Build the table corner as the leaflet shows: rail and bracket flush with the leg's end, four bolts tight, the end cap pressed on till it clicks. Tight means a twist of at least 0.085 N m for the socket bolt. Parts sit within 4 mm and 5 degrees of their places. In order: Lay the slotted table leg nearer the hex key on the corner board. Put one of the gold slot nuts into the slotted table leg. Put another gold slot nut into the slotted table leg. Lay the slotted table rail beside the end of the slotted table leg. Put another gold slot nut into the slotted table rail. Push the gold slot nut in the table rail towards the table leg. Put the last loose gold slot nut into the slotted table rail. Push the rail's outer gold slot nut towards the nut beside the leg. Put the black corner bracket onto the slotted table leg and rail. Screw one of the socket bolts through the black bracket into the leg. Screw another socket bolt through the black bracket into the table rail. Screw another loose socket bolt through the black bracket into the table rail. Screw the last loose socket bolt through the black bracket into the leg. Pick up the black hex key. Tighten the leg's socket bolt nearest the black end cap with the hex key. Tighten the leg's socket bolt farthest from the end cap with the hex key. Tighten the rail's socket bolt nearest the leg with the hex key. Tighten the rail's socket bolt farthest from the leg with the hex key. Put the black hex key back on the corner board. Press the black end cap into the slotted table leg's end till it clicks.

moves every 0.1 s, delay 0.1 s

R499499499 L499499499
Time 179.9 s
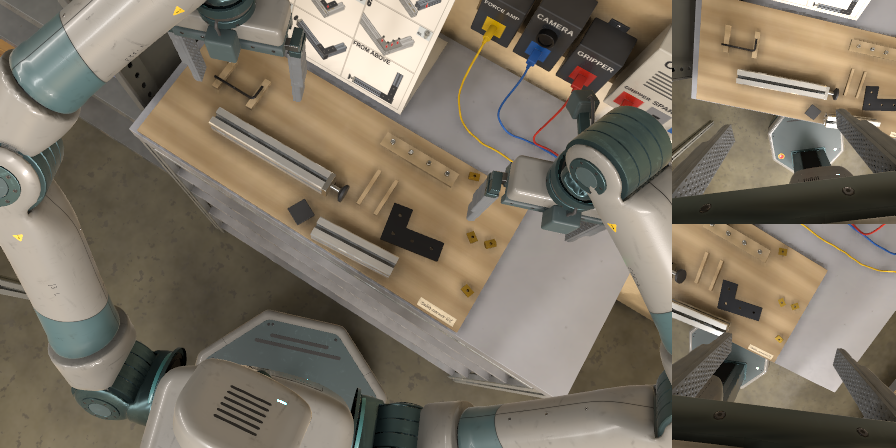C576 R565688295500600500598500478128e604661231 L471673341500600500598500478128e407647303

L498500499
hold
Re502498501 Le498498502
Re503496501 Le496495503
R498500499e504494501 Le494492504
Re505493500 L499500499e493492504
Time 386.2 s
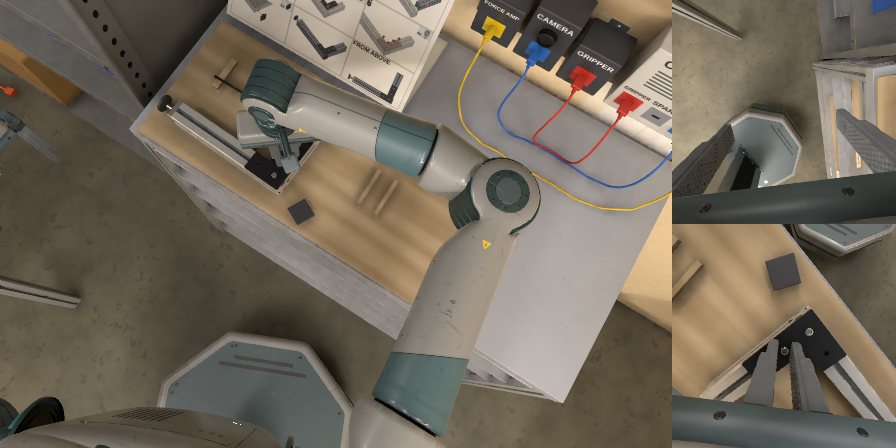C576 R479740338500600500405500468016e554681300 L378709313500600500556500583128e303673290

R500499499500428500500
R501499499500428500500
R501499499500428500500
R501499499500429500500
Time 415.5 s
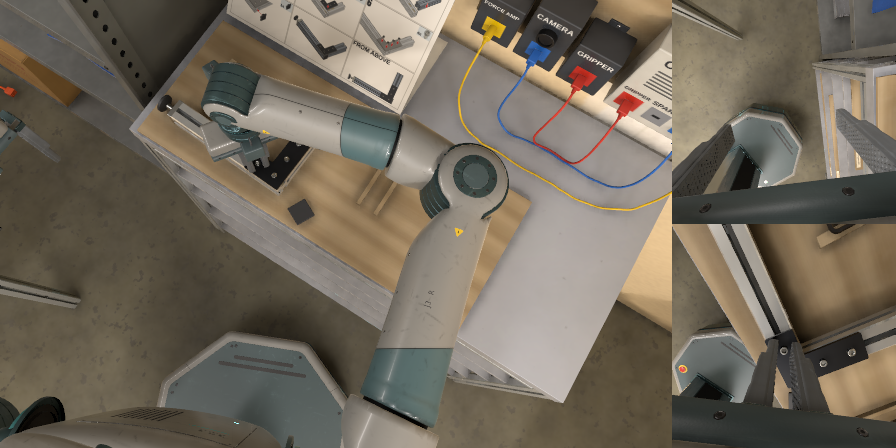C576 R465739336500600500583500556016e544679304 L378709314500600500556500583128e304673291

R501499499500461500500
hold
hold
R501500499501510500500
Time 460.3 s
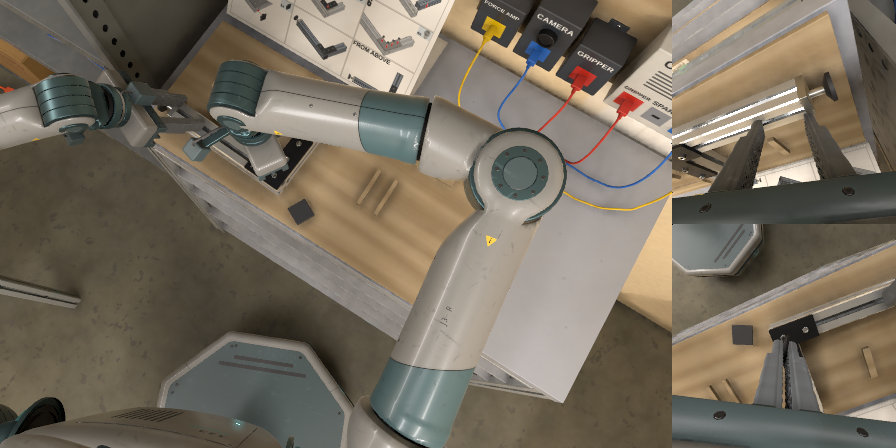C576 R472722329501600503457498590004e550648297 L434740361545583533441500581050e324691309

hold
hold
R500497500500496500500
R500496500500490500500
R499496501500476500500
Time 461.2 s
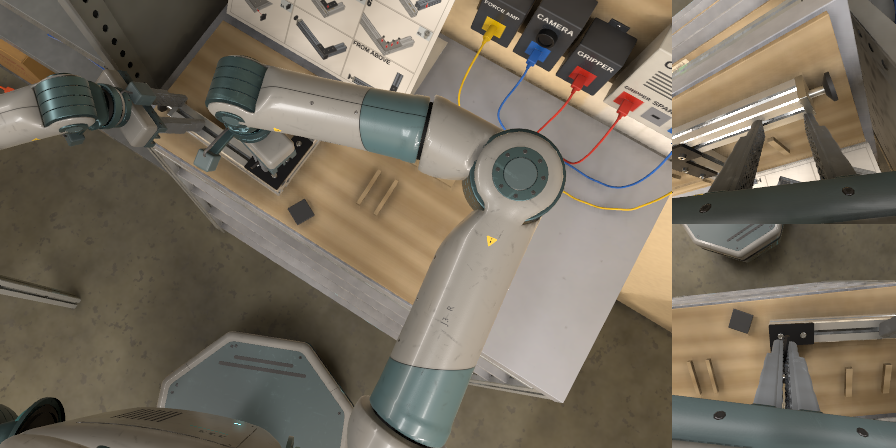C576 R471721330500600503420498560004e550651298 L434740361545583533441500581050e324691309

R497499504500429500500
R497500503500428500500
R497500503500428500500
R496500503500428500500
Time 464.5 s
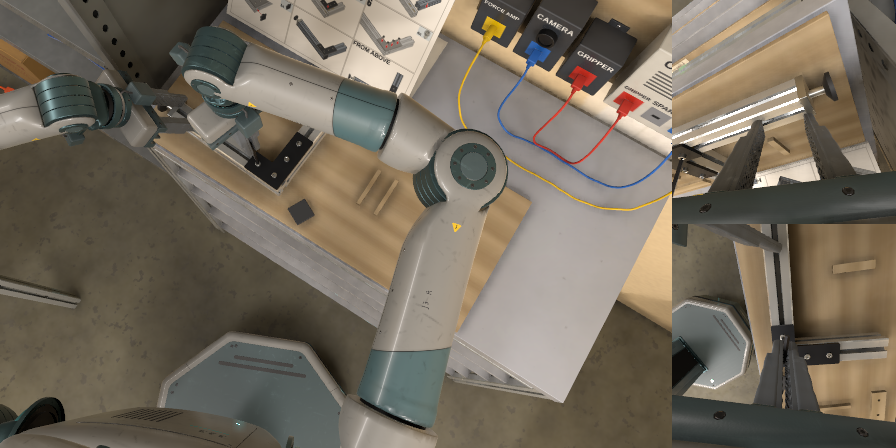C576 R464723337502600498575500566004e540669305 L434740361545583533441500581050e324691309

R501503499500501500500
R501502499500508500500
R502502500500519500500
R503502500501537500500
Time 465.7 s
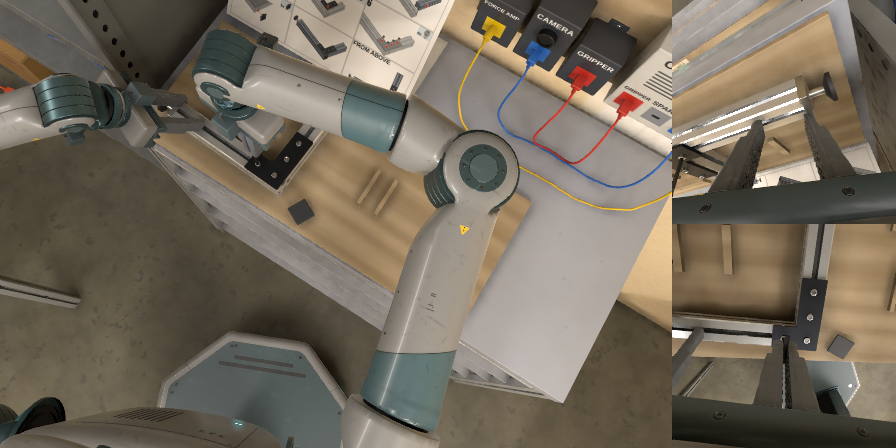C576 R466724337500600499563499422004e544666304 L434740361545583533441500581050e324691309

R502499496500571499500
R501499496501571499500e502490498
R501499496501571499500
R500499496501570499500
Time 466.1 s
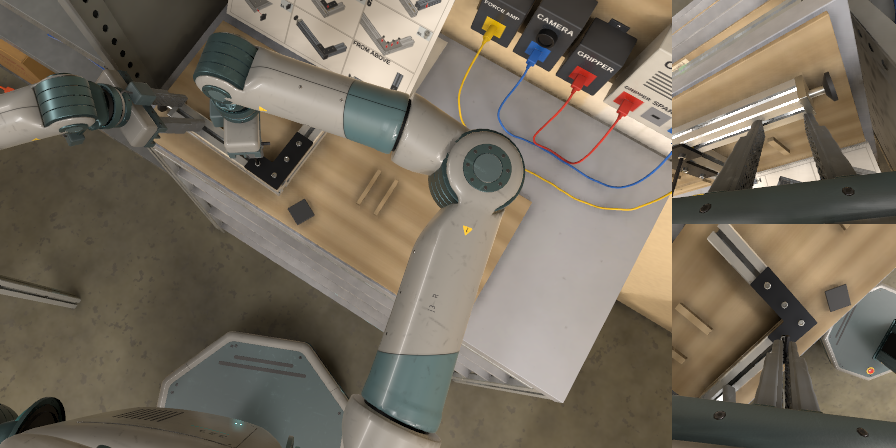C576 R467724336501600499484499401004e544663303 L434740361545583533441500581050e324691309

R499499496501571500500
R499499497501571500500
R498499497501567500500
R499499498501548500500
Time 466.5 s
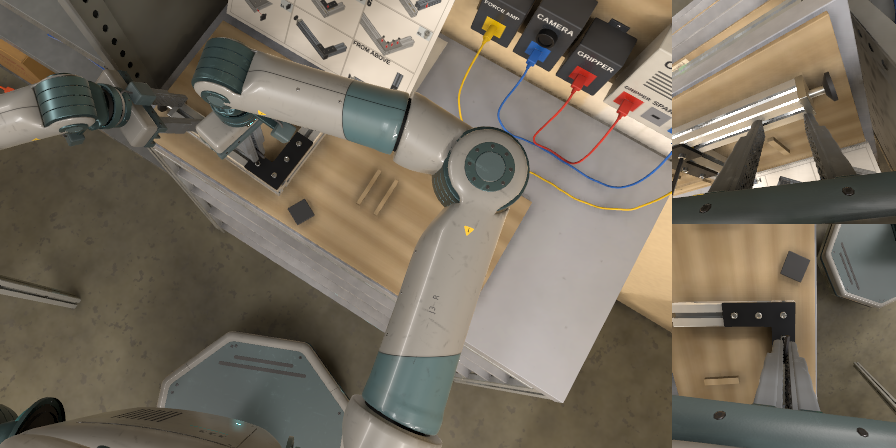C576 R466724335500600499417500444004e544660303 L434740361545583533441500581050e324691309

hold
hold
R501499500500502500500
hold
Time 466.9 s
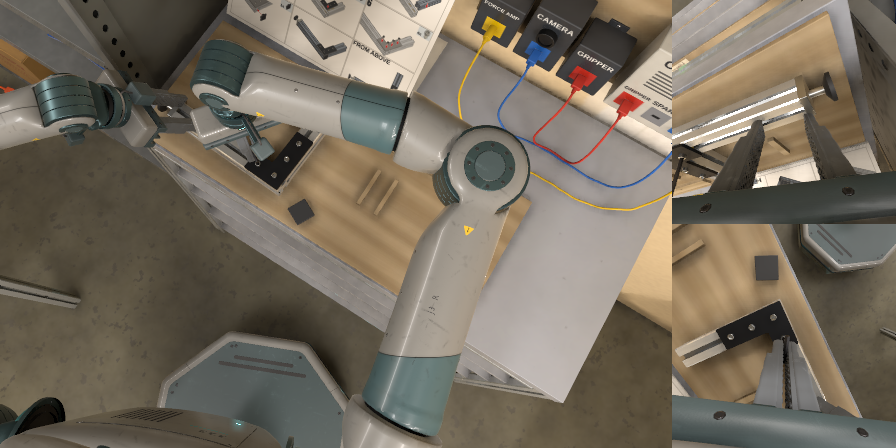C576 R466724335501600500407500464004e544660303 L434740361545583533441500581050e324691309

hold
R500499499501521500500
R499499499501542499500
R498499499501558499500
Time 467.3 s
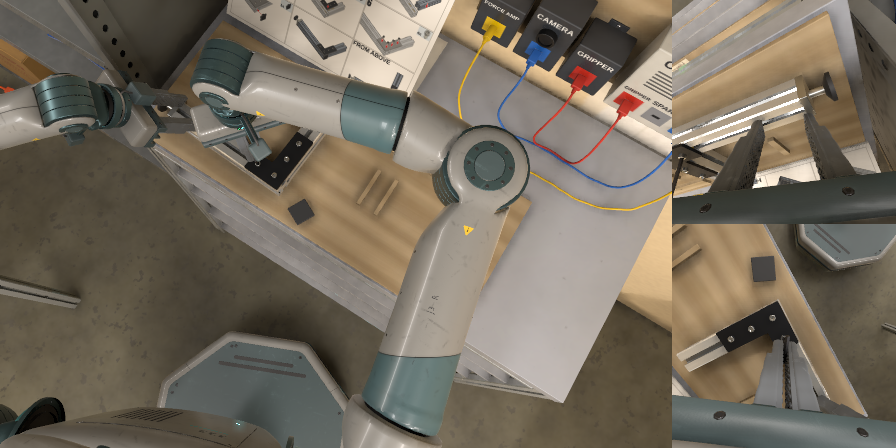C576 R466724335501600500401501483004e544659303 L434740361545583533441500581050e324691309

R498499500501561499500e494489500
R498499500501562499500
R498499501501562499500
R498499501501562499500
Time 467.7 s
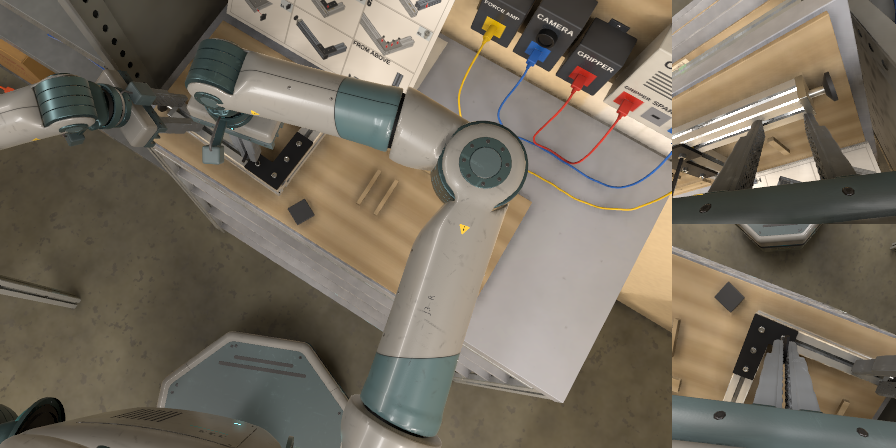C576 R464724335502600499415502552004e542655303 L434740361545583533441500581050e324691309

R499499502501558499500
R500499501501542500500
hold
hold
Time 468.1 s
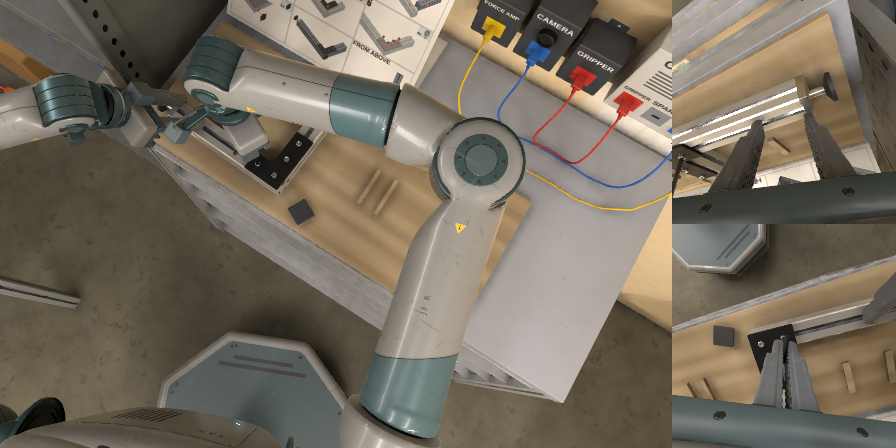C576 R464724335501600499453501588004e541653302 L434740361545583533441500581050e324691309

hold
hold
R500499500500517499500
R500499501500533499500
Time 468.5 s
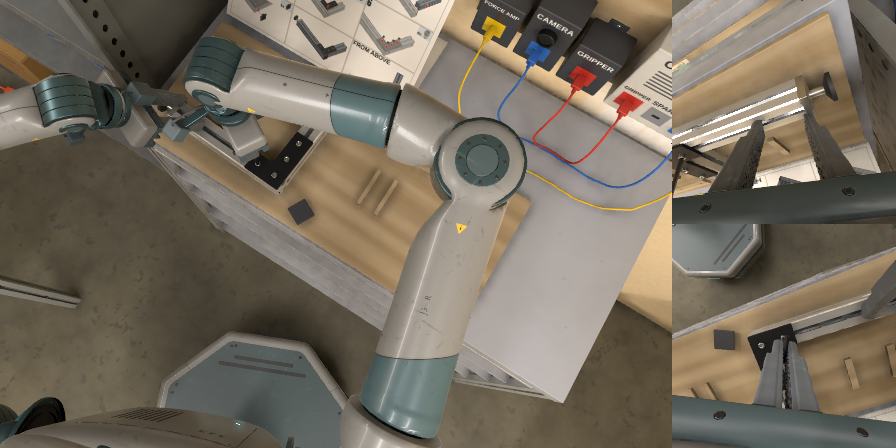C576 R464724335501600499457501590004e541653302 L434740361545583533441500581050e324691309

R500499502500546499500
R501499502501547499500
R501499501501534499500
hold
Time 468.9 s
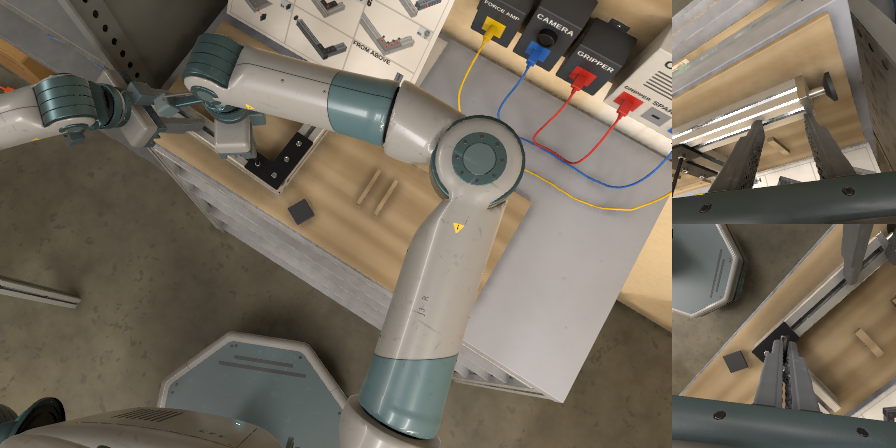C576 R464724336501600499506501600004e540651302 L434740361545583533441500581050e324691309

hold
R501499500500502500500
hold
hold
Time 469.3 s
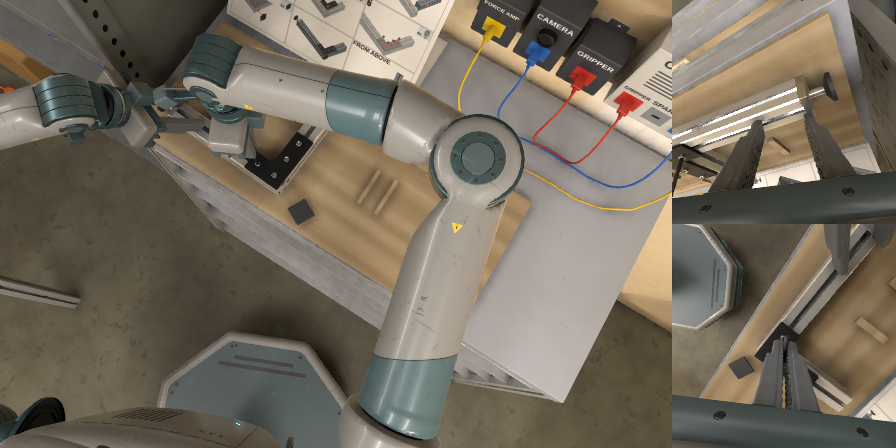C576 R464724336502600499511501599004e540650302 L434740361545583533441500581050e324691309

R501499499500499500500
R501499499500495500500
R501499499500491500500
R501499499500487500500
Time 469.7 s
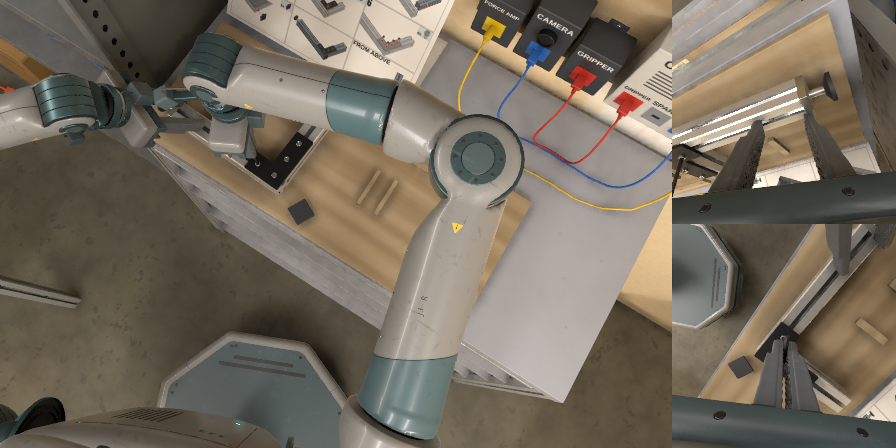C576 R464724336502600499507501600004e540651302 L434740361545583533441500581050e324691309

R501498499500488500500
R501497499500491500500
R501495499
R501494499
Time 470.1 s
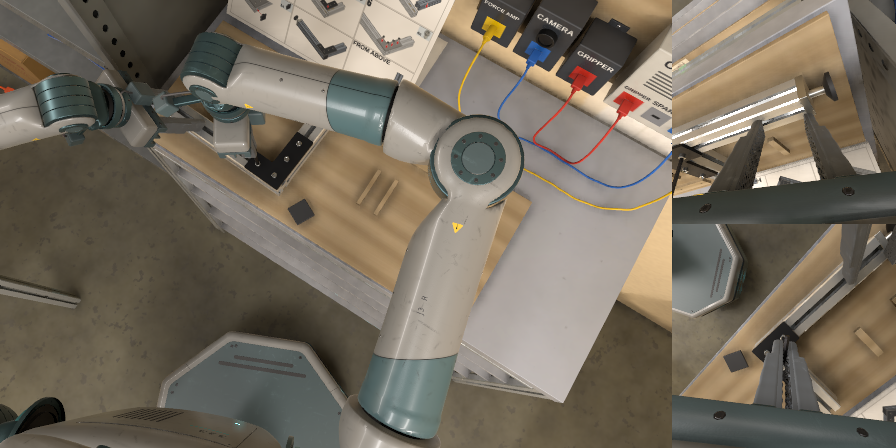C576 R464723336502600499496502600004e540651302 L434740361545583533441500581050e324691309

R501494499
hold
hold
hold
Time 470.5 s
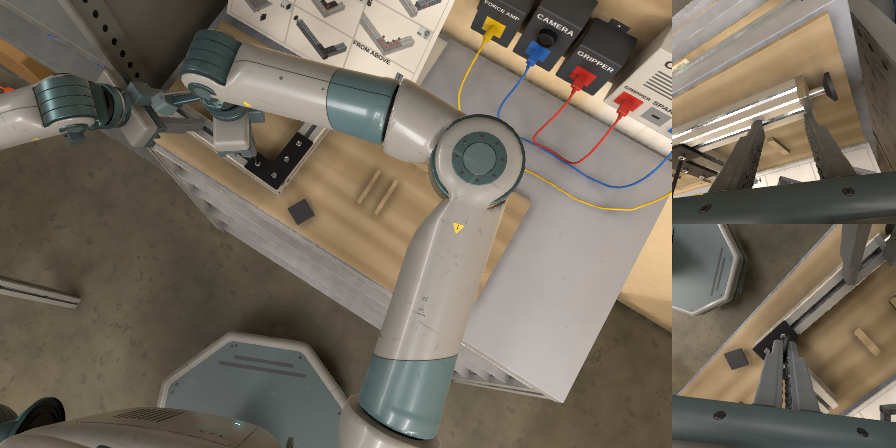C576 R464722336502600499495501600004e540650302 L434740361545583533441500581050e324691309

R501497499500496500500
R501496499500491500500e500497499
R503496500501478500500
R504497500501464500500
R506498501500449500500
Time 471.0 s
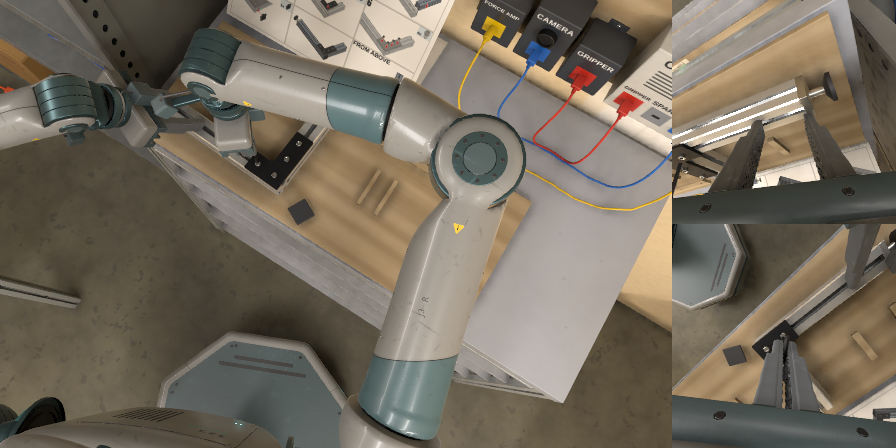C576 R464721336502600499480501598004e541650302 L434740361545583533441500581050e324691309

R506499501500439500500
R507500501500433500500
R507500501500431501500
R508500500500430500500
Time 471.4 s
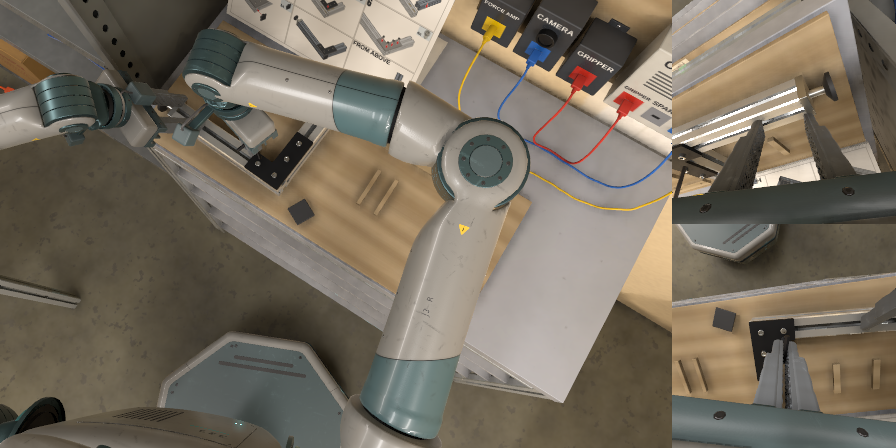C576 R466721337502600501421501561004e543654302 L434740361545583533441500581050e324691309

R507499501500430500500
R507500501500430500500
R507499501500430500500
R507500501500430500500
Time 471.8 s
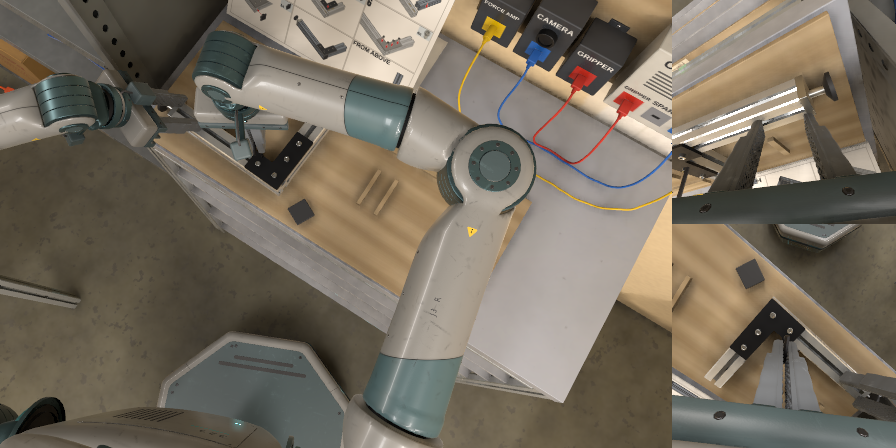C576 R468721337501600502401501483004e546658302 L434740361545583533441500581050e324691309

R507499501499430500500e507510499
R507499501499430500500e506508499
R507499501499430500500
R507500501500430500500
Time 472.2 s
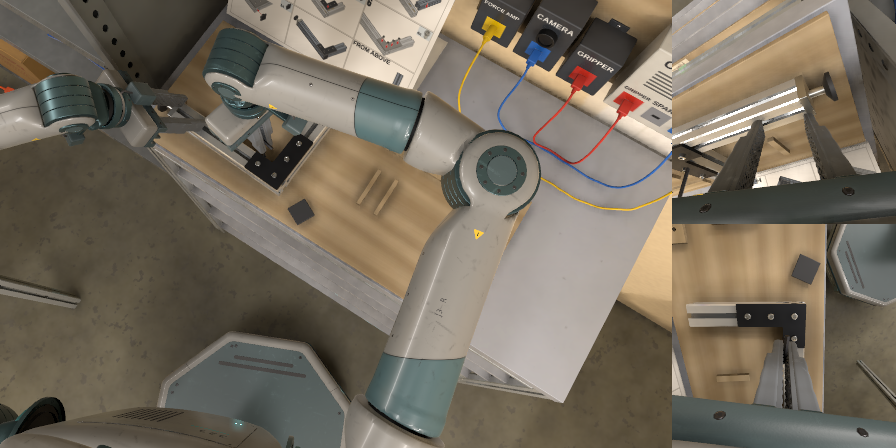C576 R470721338499600501446501416004e548661301 L434740361545583533441500581050e324691309

R507500501500429500500
R507499502500429500500
R507499501500430500500
R507500501500430500500
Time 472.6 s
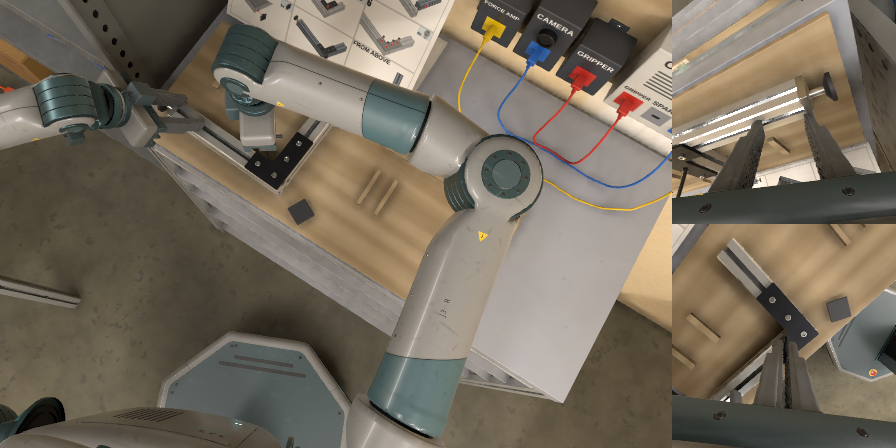C576 R472721339499600500526500403004e549664301 L434740361545583533441500581050e324691309

R507499501500430500500
R507499501500430499500
R507500501500430499500
R507500501500430499500e501505500
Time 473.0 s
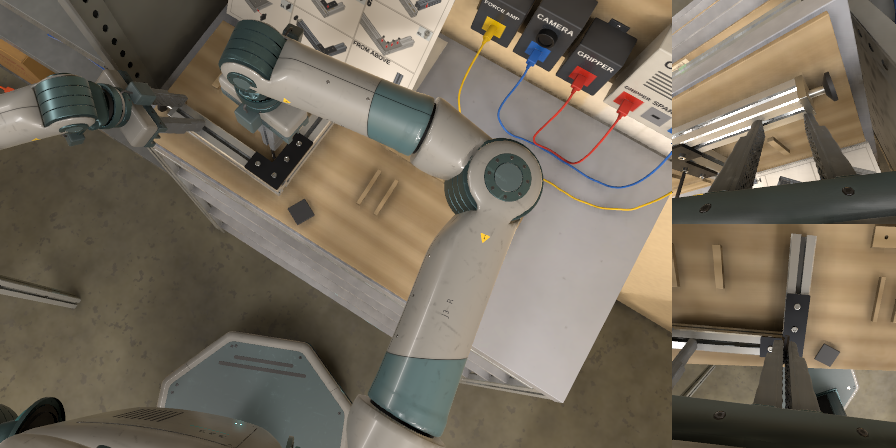C576 R475721339499600499589500454004e550667301 L434740361545583533441500581050e324691309

R507499501500431500500e501504500
R506499501500437500500e500501500
R505500501500446500500
R504502500500461500500
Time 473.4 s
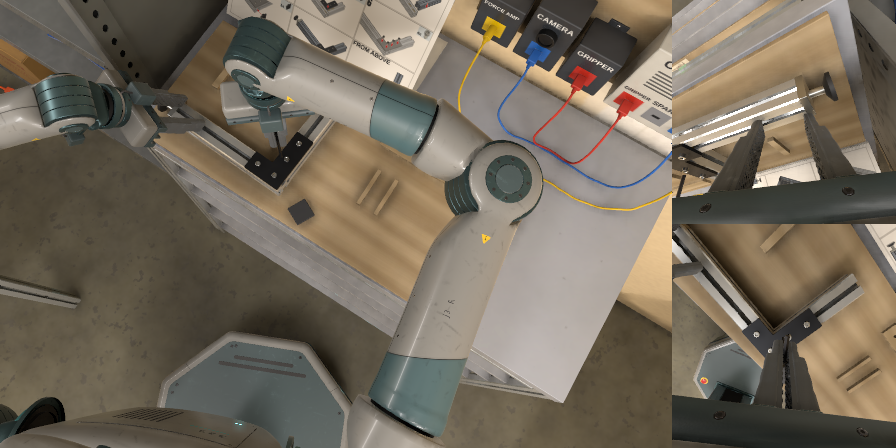C576 R477721340500600499595500530004e550668301 L434740361545583533441500581050e324691309

R503503500500475500500
hold
hold
hold
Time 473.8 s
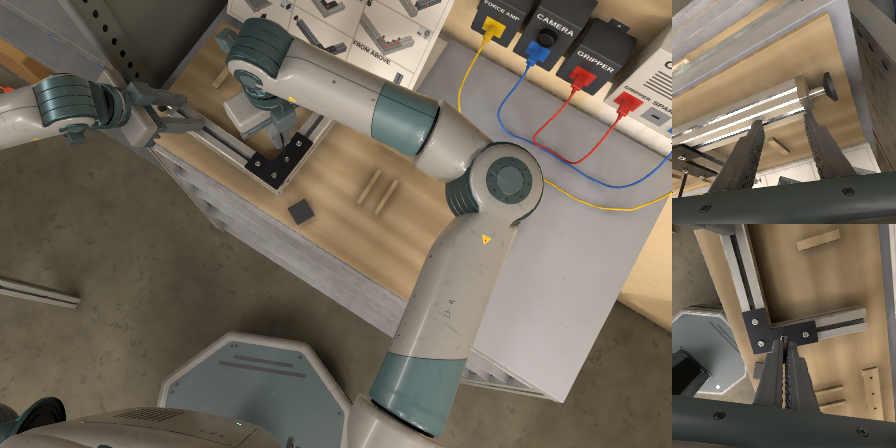C576 R477722340501600499583500556004e551669301 L434740361545583533441500581050e324691309

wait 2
R502500498
R503501497
R503502497
R502503498
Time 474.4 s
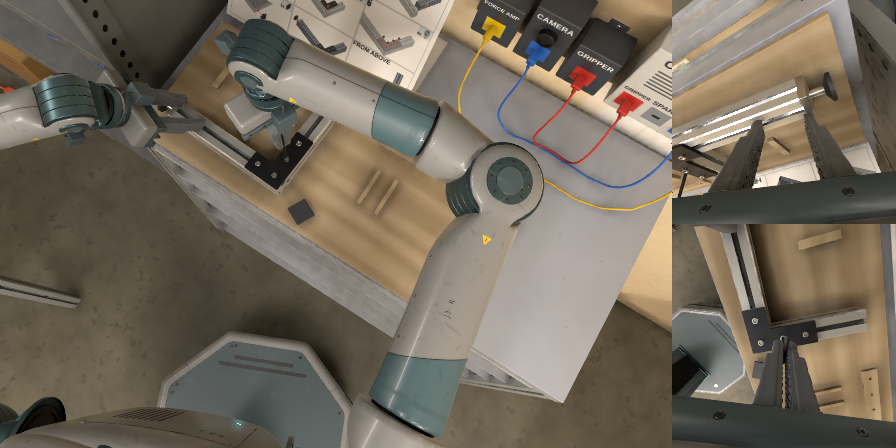C576 R478722340501600499583500556004e551669301 L434740361545583533441500581050e324691309

R501504498
R500504499500501500500
R501503499500508500500
R501502500500518500500
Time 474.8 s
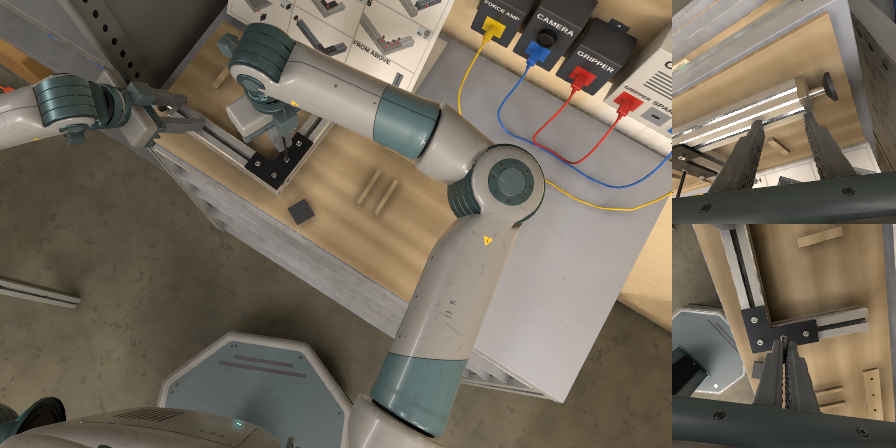C576 R478723339501600499583500556004e551669301 L434740361545583533441500581050e324691309

R503502500500537500500
R503501500500554500500
R504500500500565501500
R504500499500569500500
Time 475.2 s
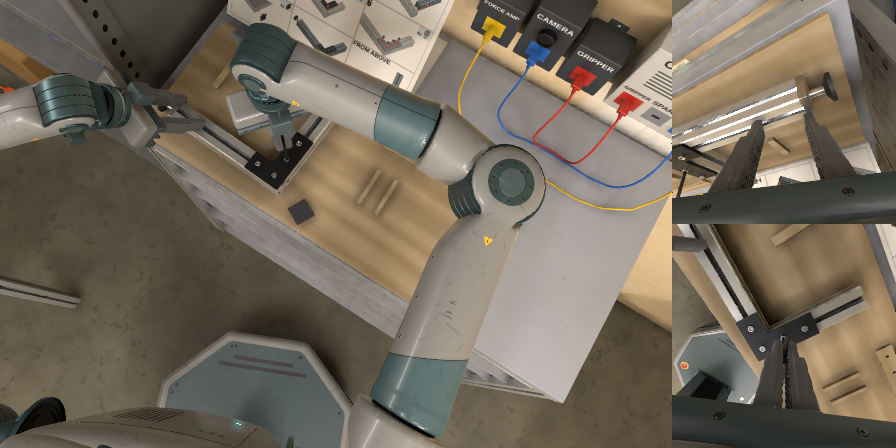C576 R478724340500600499599500514004e552669300 L434740361545583533441500581050e324691309

R504500498500571500500
R504500497500571500500
R504500497500571501500
R503500496500571501500e505494497
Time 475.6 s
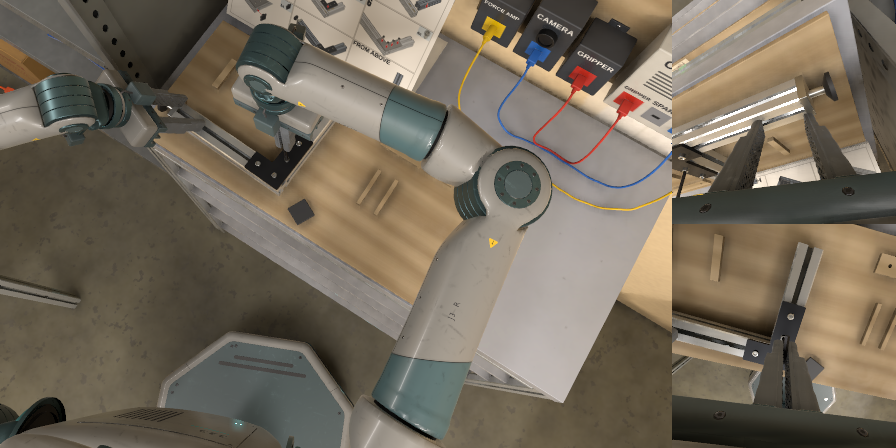C576 R480724339499600499577500436004e554669299 L434740361545583533441500581050e324691309

R503500496499571501500
R502500496499571500500
R501500496500571500500
R500500496500571500500
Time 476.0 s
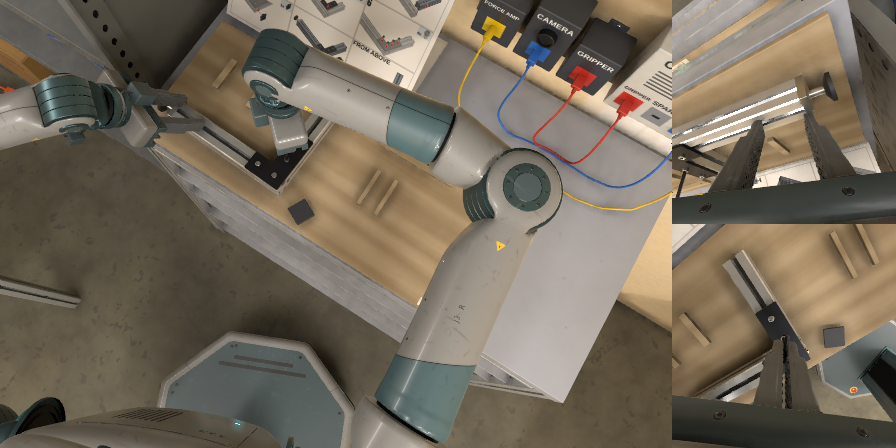C576 R480724338498600500504500400004e556666298 L434740361545583533441500581050e324691309

R499500496500571500500
R499500496500571501500
R498500497500571501500e498492500
R498500497500567501500
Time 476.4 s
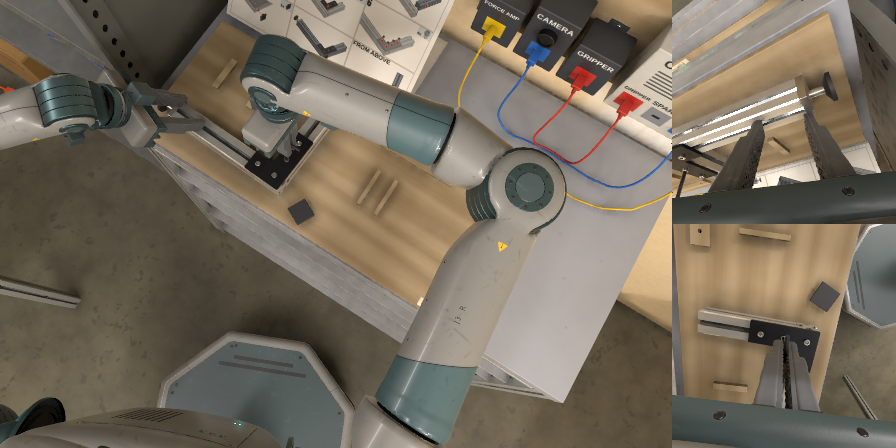C576 R480724337499600502428500430004e556664298 L434740361545583533441500581050e324691309

R499500498500547500500
R500500499500525500500
hold
hold
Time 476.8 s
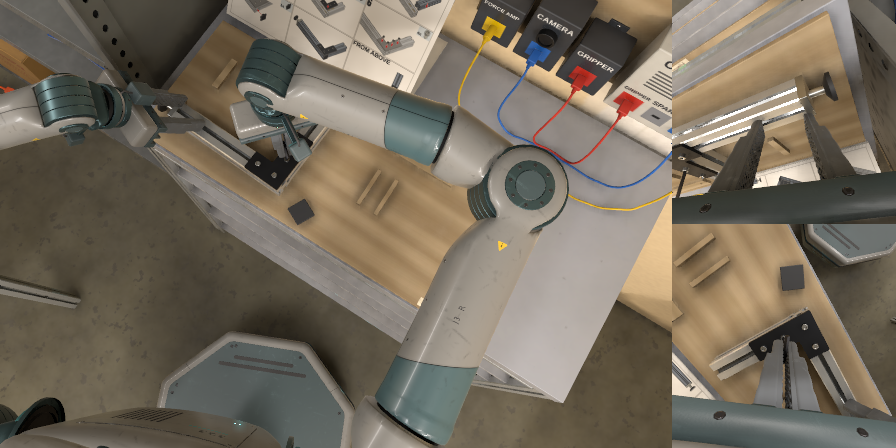C576 R479724337499600502403500475004e556662298 L434740361545583533441500581050e324691309

hold
R499500499500524500500
R498500499500547500500
R497500500500564500500
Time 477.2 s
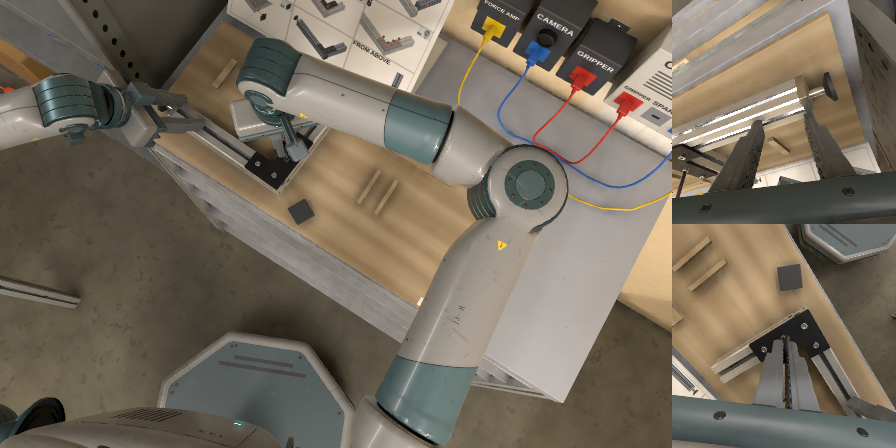C576 R479724337499600502401499488004e555662298 L434740361545583533441500581050e324691309

R497500500500568500500
R498500501500569501500
R498500501501565501500e495492501
R499500501500546500500
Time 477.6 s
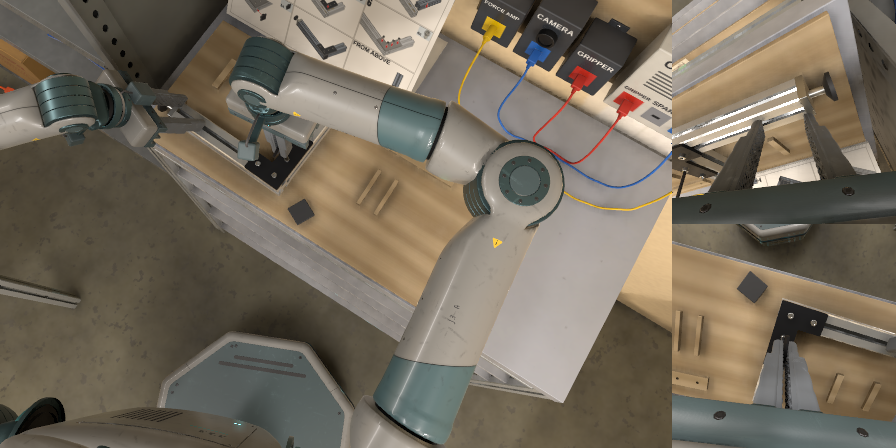C576 R478724337500600501422499562004e554659298 L434740361545583533441500581050e324691309

R500500500500524500500
hold
hold
hold
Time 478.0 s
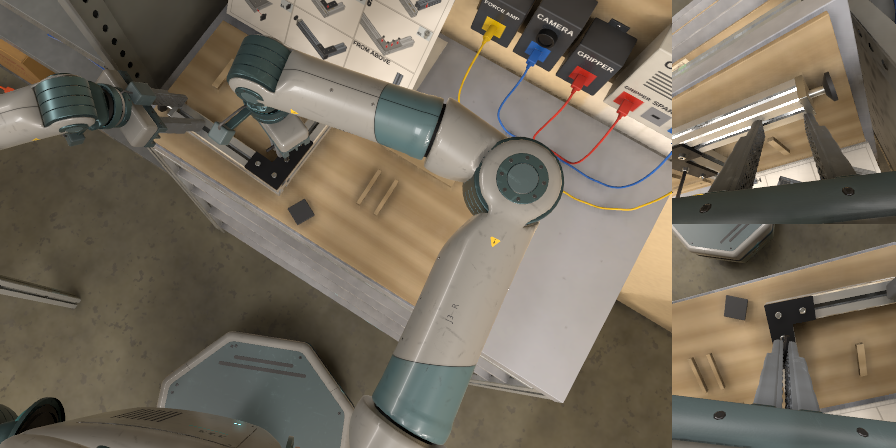C576 R477724337501600501444499583004e553658298 L434740361545583533441500581050e324691309

R500500500500524500500
R500500501500543500500
R500500501500542500500
R501500501500525500500
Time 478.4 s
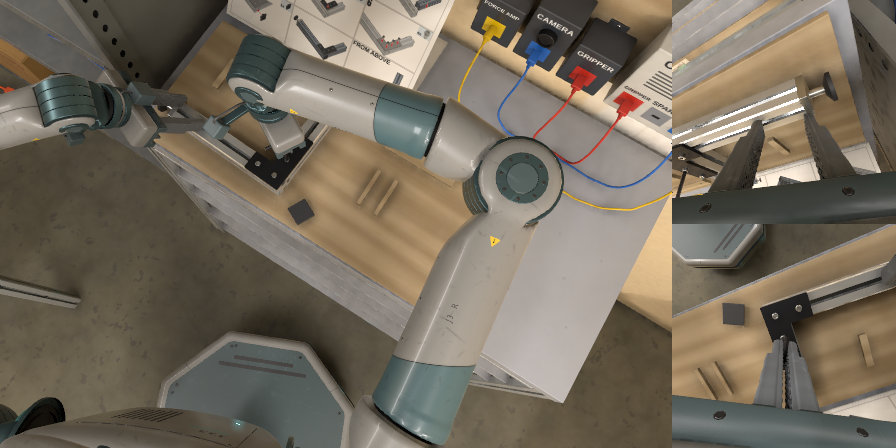C576 R477724338501600501469499595004e552657299 L434740361545583533441500581050e324691309

R501500500
hold
hold
hold
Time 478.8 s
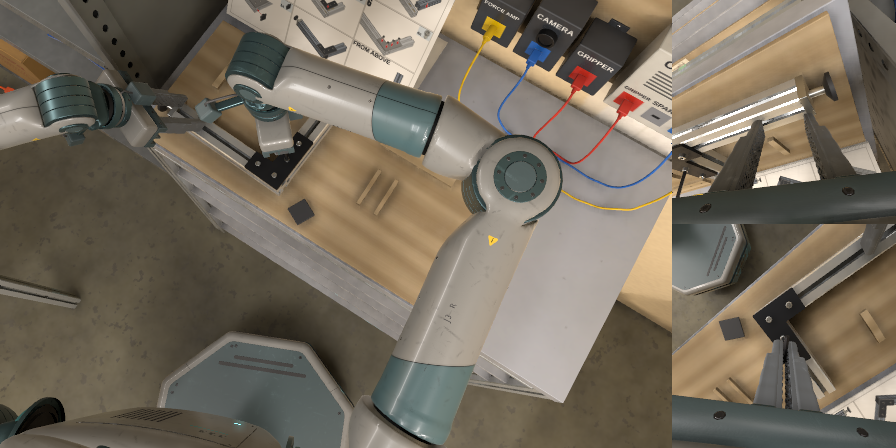C576 R477724338501600501482499598004e552657299 L434740361545583533441500581050e324691309

R501499499500497500500
R501499499500493500500
R501499499500490500500
R501498499501490500500
R501496499501493500500
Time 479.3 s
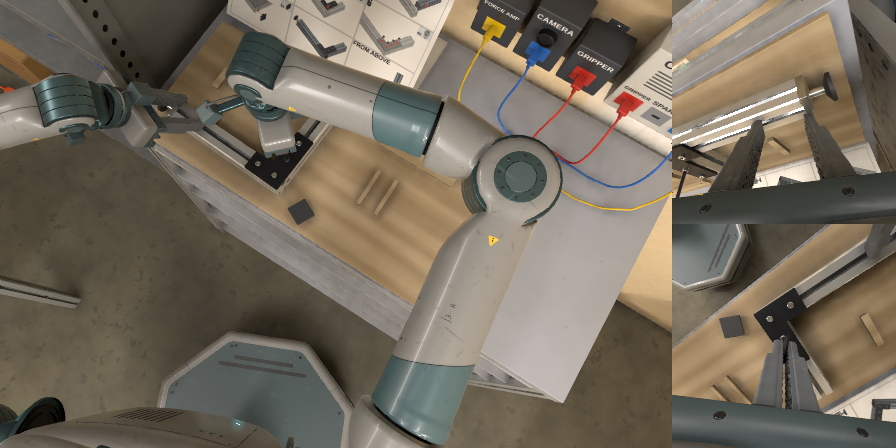C576 R477724338501600501475500597004e552657299 L434740361545583533441500581050e324691309

R501493499
hold
R501496499500499500500
hold
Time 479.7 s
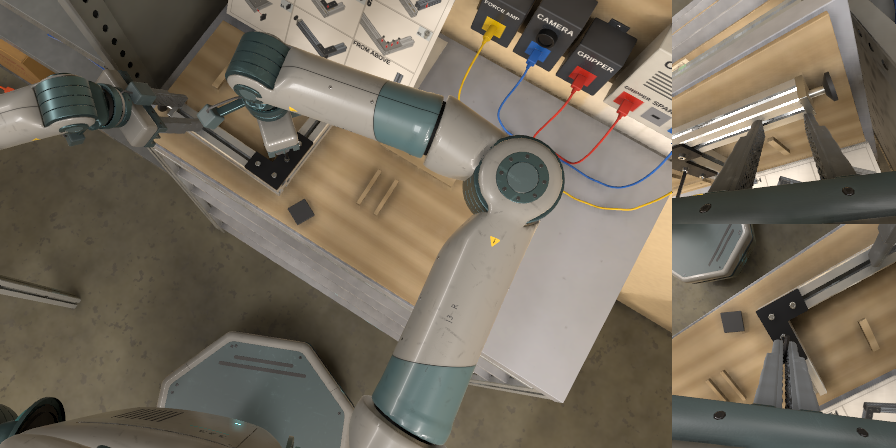C576 R477722338501600501470499595004e553656298 L434740361545583533441500581050e324691309

hold
hold
R500497500500497500500
R501496500500491500500
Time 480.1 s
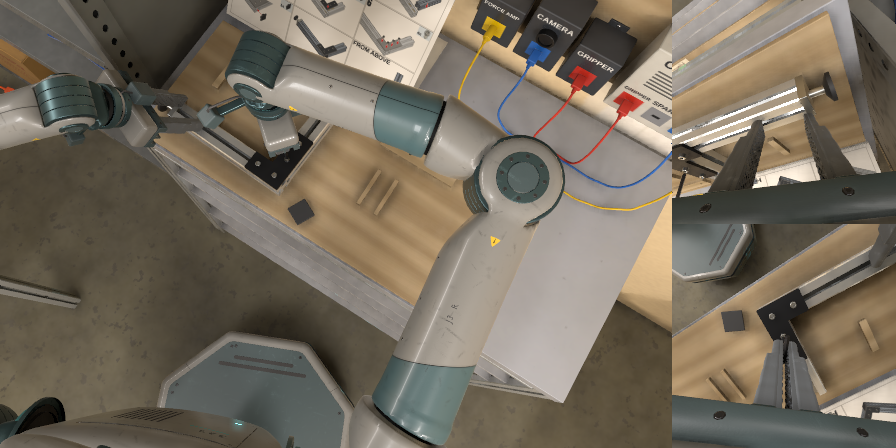C576 R477722338501600501469499595004e553656298 L434740361545583533441500581050e324691309

R501496501500477500500
R502498502500463500500
R503499503500449500500
R504499504500439500500
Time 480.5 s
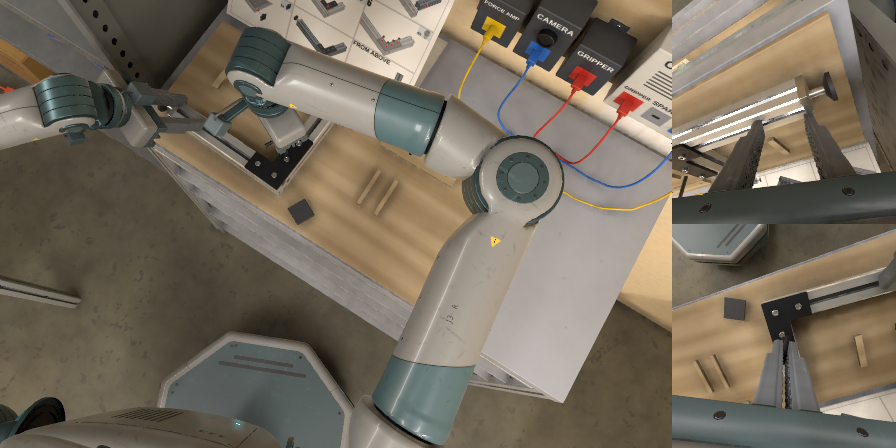C576 R478721338501600501443499582004e553657298 L434740361545583533441500581050e324691309

R504500504500433500500e503508500
R503499504500431500500
R503499504500430500500
R503499504500430500500
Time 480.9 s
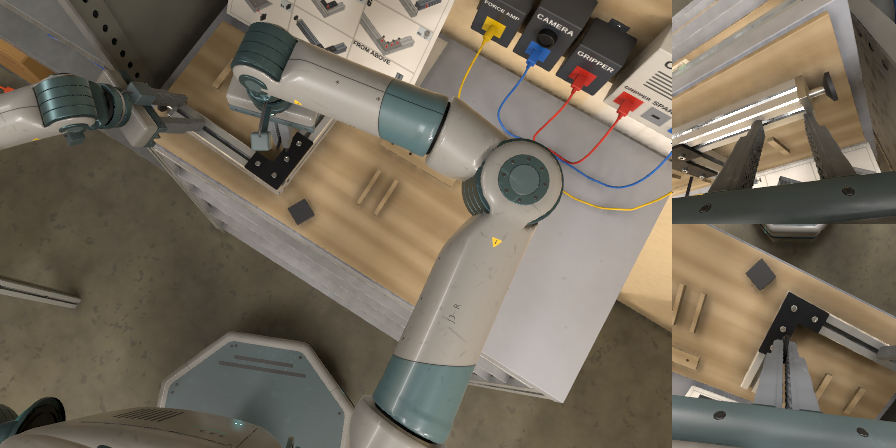C576 R479721340500600501400500509004e553660299 L434740361545583533441500581050e324691309

R504500504500430500500
R504500504500430500500
R504500504500430500500
R504499504500430500500
